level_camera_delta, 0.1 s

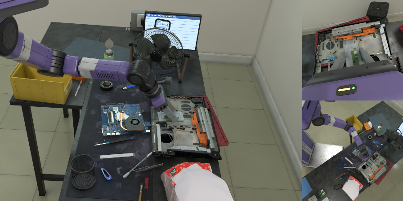R 161 939 1108, 60 80 8, 12 1 -99, 56. Camera 1020, 5 62 78, 100 -7 0

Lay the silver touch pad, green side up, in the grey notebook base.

R526503459499505500497
